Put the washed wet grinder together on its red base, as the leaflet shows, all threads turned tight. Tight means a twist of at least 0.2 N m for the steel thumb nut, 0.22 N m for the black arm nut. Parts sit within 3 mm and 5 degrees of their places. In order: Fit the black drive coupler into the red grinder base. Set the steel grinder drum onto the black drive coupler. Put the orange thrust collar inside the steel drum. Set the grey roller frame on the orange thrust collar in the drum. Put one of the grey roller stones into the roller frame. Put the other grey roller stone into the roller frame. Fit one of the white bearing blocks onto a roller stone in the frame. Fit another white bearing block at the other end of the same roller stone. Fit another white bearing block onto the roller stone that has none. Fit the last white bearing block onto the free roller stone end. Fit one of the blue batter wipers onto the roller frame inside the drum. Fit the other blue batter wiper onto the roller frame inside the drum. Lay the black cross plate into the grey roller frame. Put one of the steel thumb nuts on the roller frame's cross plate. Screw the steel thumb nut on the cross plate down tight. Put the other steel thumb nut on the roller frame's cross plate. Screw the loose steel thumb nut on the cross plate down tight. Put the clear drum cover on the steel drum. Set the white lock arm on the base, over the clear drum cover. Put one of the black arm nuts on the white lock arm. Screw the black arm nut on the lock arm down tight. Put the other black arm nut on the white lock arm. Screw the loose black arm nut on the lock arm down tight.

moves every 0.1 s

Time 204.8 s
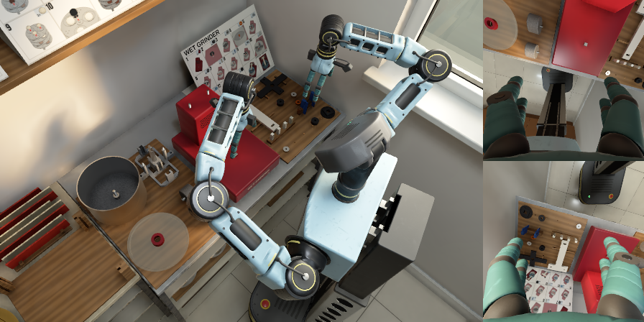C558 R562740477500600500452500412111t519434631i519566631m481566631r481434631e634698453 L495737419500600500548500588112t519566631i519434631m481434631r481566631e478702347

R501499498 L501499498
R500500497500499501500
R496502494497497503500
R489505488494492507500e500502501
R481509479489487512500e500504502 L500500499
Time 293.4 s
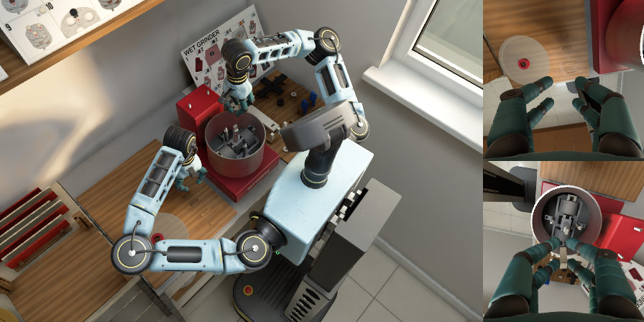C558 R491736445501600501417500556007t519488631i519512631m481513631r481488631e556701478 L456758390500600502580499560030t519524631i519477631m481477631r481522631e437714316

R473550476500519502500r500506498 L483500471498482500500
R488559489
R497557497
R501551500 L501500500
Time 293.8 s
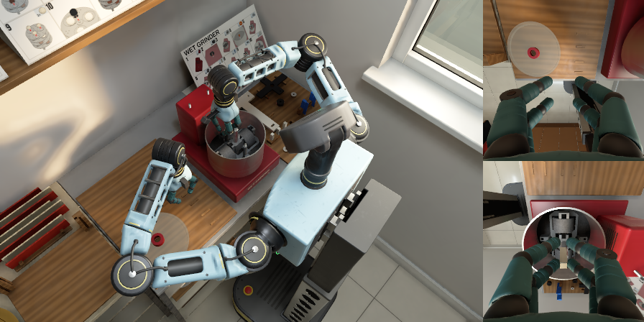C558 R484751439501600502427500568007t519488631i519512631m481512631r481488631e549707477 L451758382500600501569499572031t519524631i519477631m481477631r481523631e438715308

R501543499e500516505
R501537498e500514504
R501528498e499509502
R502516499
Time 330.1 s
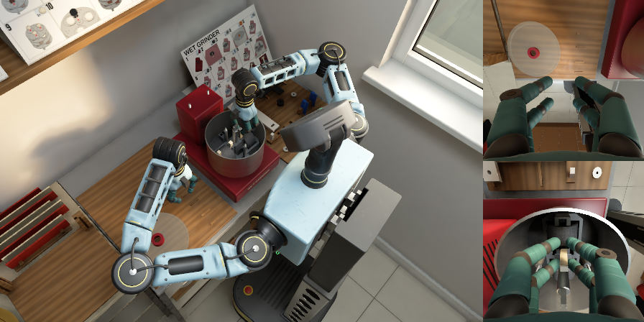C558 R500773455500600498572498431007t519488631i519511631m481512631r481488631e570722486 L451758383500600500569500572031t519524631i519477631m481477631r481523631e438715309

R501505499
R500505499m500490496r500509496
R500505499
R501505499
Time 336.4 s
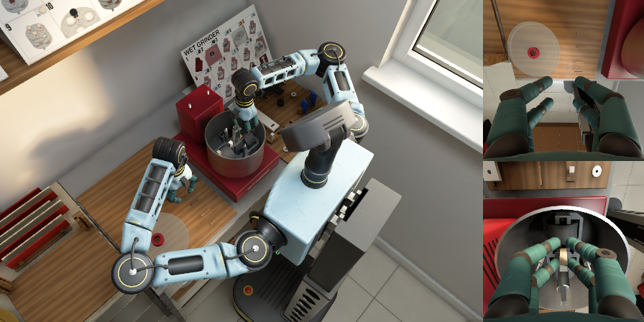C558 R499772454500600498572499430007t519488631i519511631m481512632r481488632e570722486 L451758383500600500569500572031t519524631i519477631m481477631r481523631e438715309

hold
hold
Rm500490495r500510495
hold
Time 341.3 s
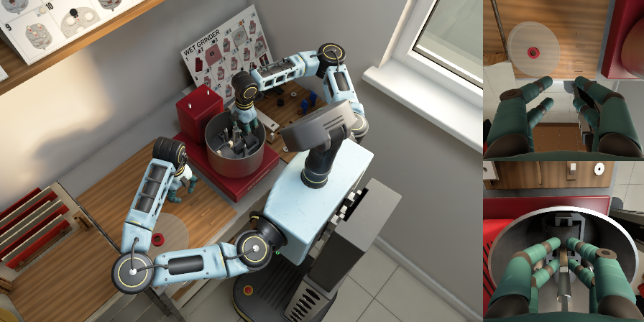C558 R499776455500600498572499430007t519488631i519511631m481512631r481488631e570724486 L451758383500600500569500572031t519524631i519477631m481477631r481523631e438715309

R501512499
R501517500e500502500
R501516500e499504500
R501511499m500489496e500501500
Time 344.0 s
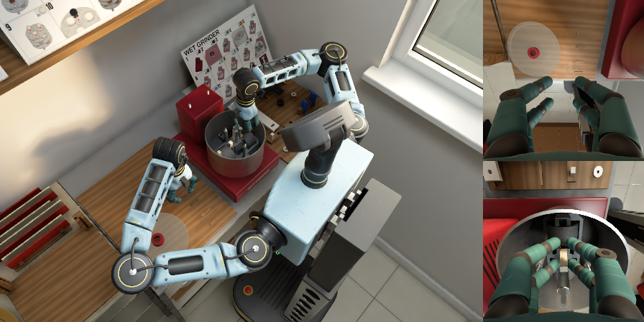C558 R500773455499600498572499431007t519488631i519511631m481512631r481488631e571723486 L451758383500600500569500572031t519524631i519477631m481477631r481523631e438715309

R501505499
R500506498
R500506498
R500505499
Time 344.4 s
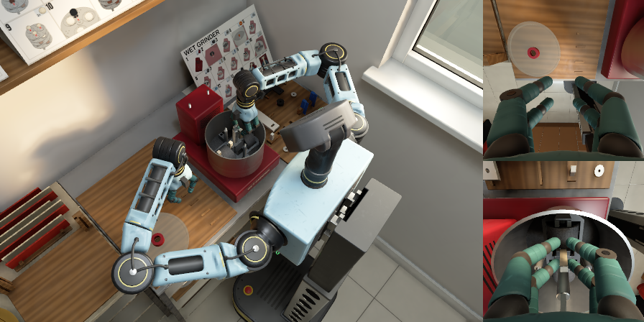C558 R500775455499600498572499431007t519488631i519511631m481512631r481488631e571723486 L451758383500600500569500572031t519524631i519477631m481477631r481523631e438715309

R501503499
hold
hold
hold
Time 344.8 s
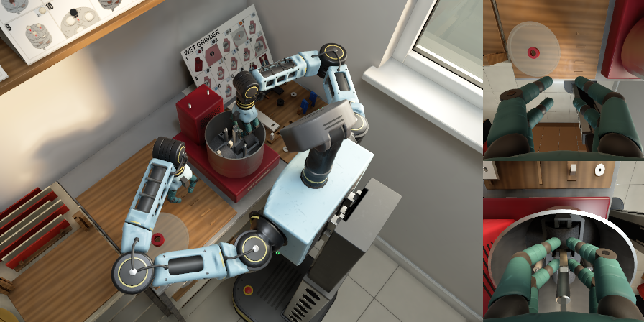C558 R500776455499600498572499431007t519488631i519511631m481512631r481488631e571724486 L451758383500600500569500572031t519524631i519477631m481477631r481523631e438715309

R501506500
R501512500
R501517500m500490497e499504500
R501516499e499504500
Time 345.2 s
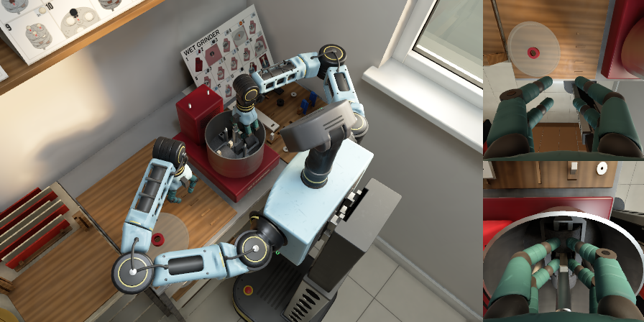C558 R500779455499600498572499431007t519488631i519511631m481512631r481488631e571725486 L451758383500600500569500572031t519524631i519477631m481477631r481523631e438715309

R501511499e499502500
Rm500489496e500500500
R501505499
hold
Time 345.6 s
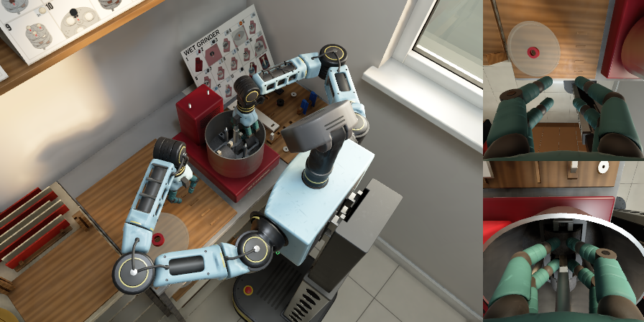C558 R500781455498600497572500431007t519488631i519511631m481511631r481488631e571725486 L452758383500600500569500572031t519524631i519477631m481477631r481523631e438715309

hold
Rm500490497
R501501499
R500495499r500511497
R500489499
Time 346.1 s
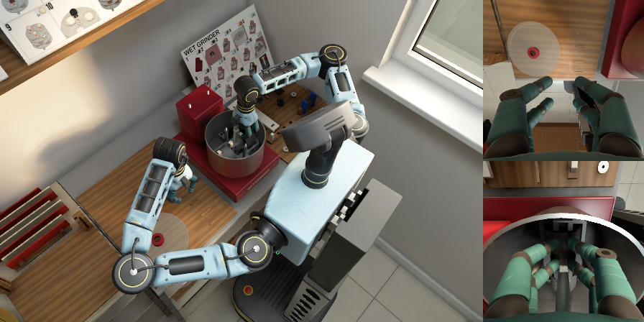C558 R500780455498600497572499431007t519488631i519511631m481511631r481488631e571725486 L451758383500600500569500572031t519524631i519477631m481477631r481523631e438715309

R501483500
R502480499m500490496
R502480499
R501484499m500490496
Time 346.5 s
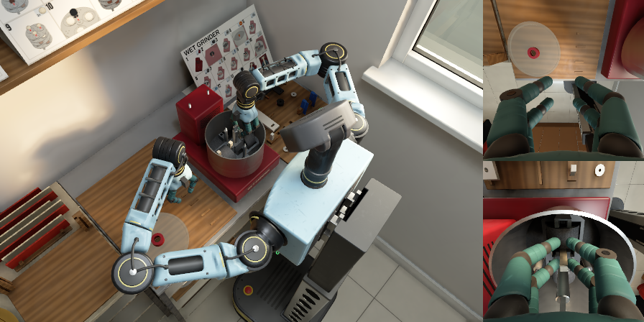C558 R500775455498600498572500431007t519488631i519511631m481512632r481488632e571723486 L451758383500600500569500572031t519524631i519477631m481477631r481523631e438715309

R500490499
hold
hold
Rr500511495
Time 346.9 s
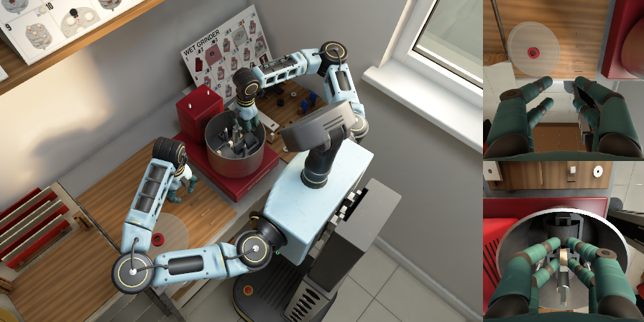C558 R500772455499600498572499431007t519488631i519511631m481512632r481488632e571722486 L451758383500600500569500572031t519524631i519477631m481477631r481523631e438715309

Rm500490495
R501500500
R501501501
R500502502500500499500
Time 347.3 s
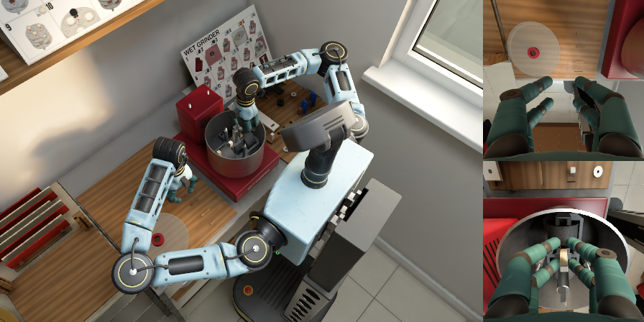C558 R500772455499600498572499431007t519488631i519511631m481512631r481489631e571722486 L451758383500600500569500572031t519524631i519477631m481477631r481523631e438715309

R500503501
R500504500
R500505499
R500505499
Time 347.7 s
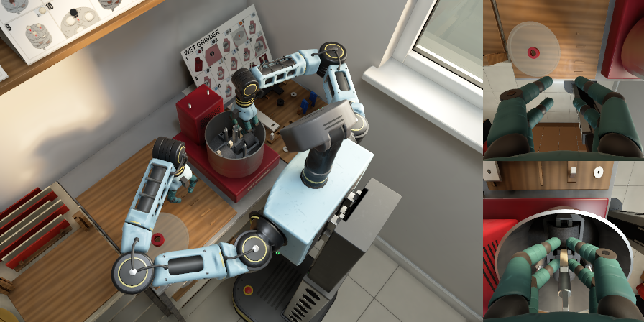C558 R499774455500600498572499431007t519488631i519511631m481512631r481489631e570722486 L451758383500600500569500572031t519524631i519477631m481477631r481523631e438715309

R501506499r500510496
R501505499
R501504499
hold
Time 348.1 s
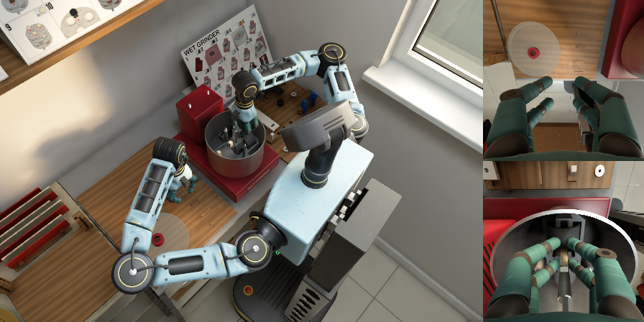C558 R499776455500600498572499431007t519488631i519511631m481512631r481489631e570723486 L451758383500600500569500572031t519524631i519477631m481477631r481523631e438715309

Rm500489496r500509496
hold
hold
R501506500
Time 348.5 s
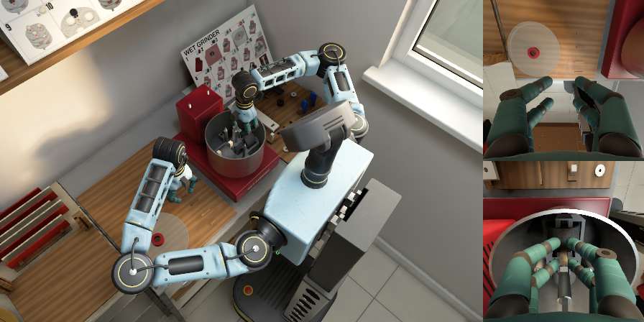C558 R499776455500600498572499431007t519488631i519511631m481512631r481488631e570723486 L451758383500600500569500572031t519524631i519477631m481477631r481523631e438715309

R501512500
R501516499
R501516499
R501511499
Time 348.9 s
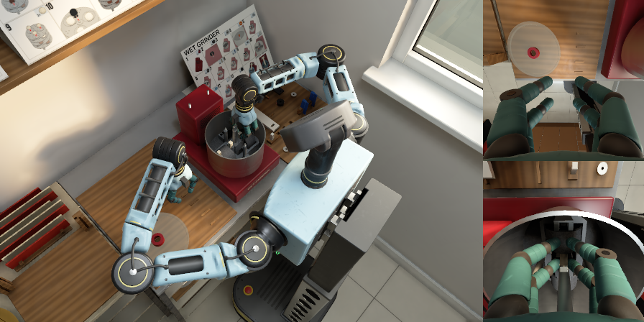C558 R499780455500600498572498431007t519488631i519511631m481512631r481488631e570725486 L451758383500600500569500572031t519524631i519477631m481477631r481523631e438715309

hold
R501505499m500489496r500509496
hold
hold
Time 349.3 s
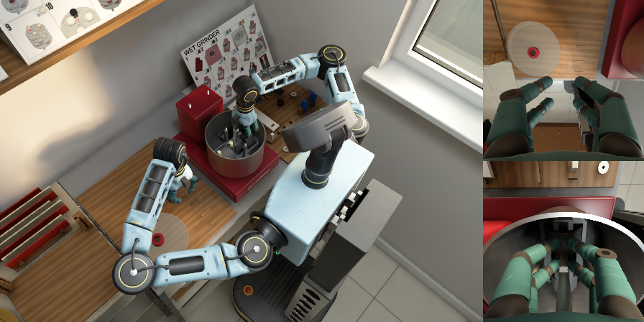C558 R500781455499600497572499431007t519488631i519511631m481511631r481488630e571725486 L451758383500600500569500572031t519524631i519477631m481477631r481523631e438715309

R500498500
R500492500r500510497
R500486500
R501481499
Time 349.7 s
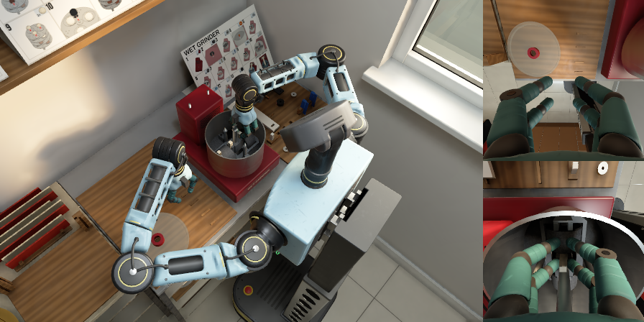C558 R499779455500600497572499431007t519488631i519511631m481511631r481488631e570725486 L451758383500600500569500572031t519524631i519477631m481477631r481523631e438715309

R502480499r500511496
R502481499m500490497r500511496
R501487499
hold
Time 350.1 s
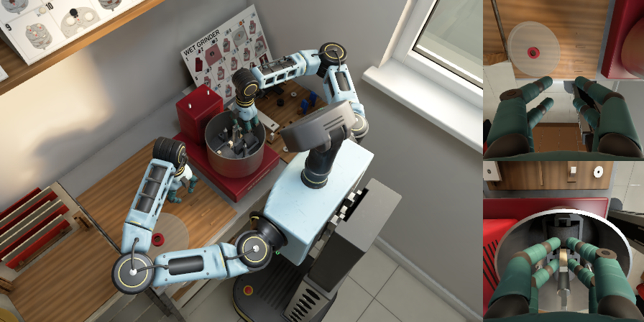C558 R500773455499600498572499431007t519488631i519511631m481512631r481488631e570723486 L451758383500600500569500572031t519524631i519477631m481477631r481523631e438715309

Rm500490496
hold
Rr500511496
hold
R501500499500500499500
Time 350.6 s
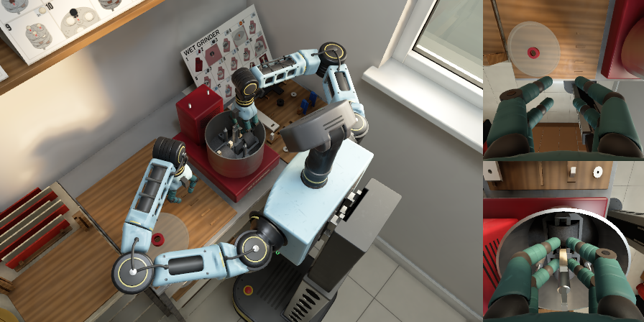C558 R499772455500600498572499431007t519488631i519511631m481512632r481488631e570723486 L451758383500600500569500572031t519524631i519477631m481477631r481523631e438715309

R502502499499499498500
R502504498498498498500
R501505498m500491495
R500506498e499499500
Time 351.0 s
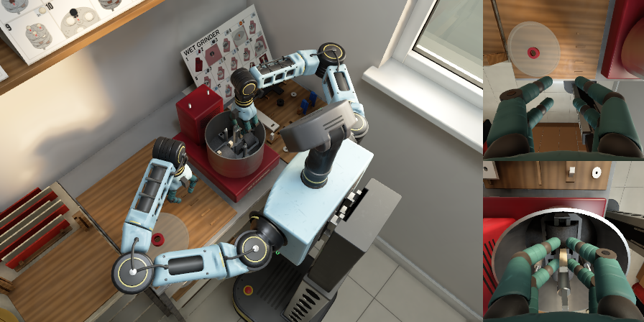C558 R500773455502600496573496432007t519488631i519511631m481511631r481488631e570723486 L451758383500600500569500572031t519524631i519477631m481477631r481523631e438715309

R500508498
R501508499
Rr500512496
Rm500491497
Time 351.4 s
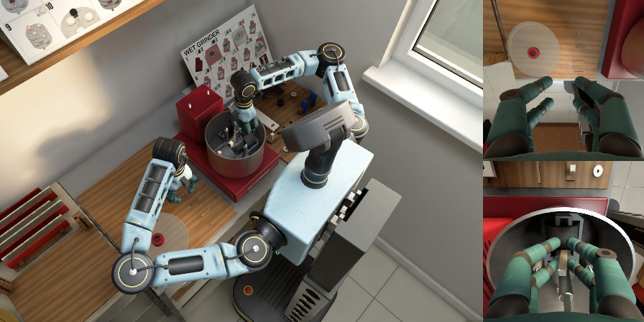C558 R499775455502600496573496432007t519488631i519511631m481511630r481488631e569723486 L451758383500600500569500572031t519524631i519477631m481477631r481523631e438715309

hold
hold
R501500499m500491497
R501496499r500510495
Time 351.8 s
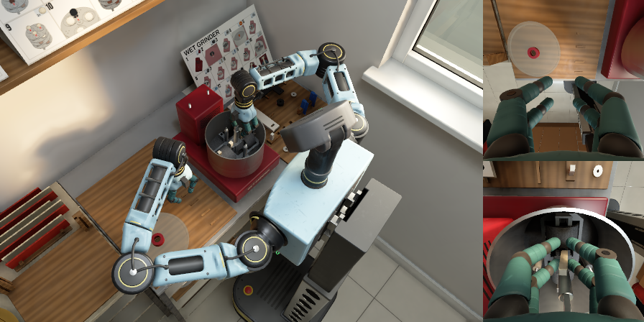C558 R499775455501600496573496432007t519488631i519511631m481512631r481489631e569723486 L451758383500600500569500572031t519524631i519477631m481477631r481523631e438715309

R501492499m500491497
R501492499
Rm500490497
hold
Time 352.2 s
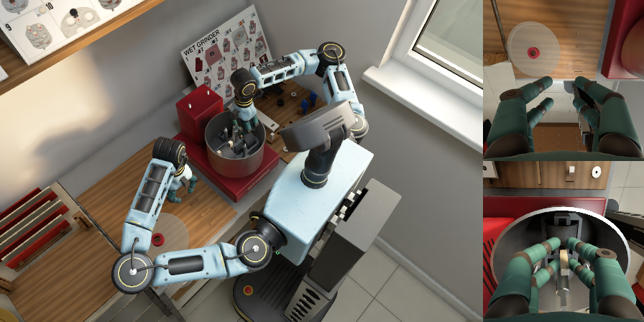C558 R499773455502600496573496432007t519488631i519511631m481513631r481489631e569722486 L451758383500600500569500572031t519524631i519477631m481477631r481523631e438715309

hold
hold
R500501501498501500500m500489496r500509496
R500504502496502500500
